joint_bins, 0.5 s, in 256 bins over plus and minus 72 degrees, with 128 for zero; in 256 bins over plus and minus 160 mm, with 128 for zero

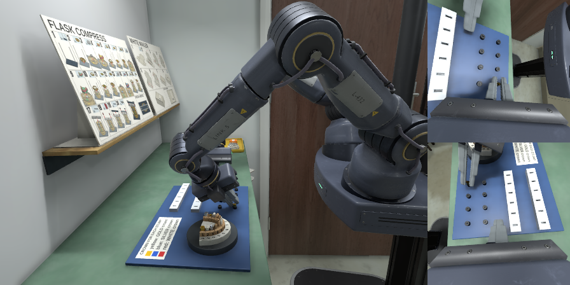R joints -16 61 5 81 19 38 88, 509 103 23, -6 58 -81, 99 10 0, 0. L joints 24 46 12 88 -1 71 92, 430 213 32, -36 -52 -77, -89 -5 45, 8. Torso joints 474. Camera 325 803 368, 24 -93 -27, -97 -23 -5

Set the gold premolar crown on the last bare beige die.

128 128 128 128 128 128 128 1 140 109 137 160 127 88 111 1 128
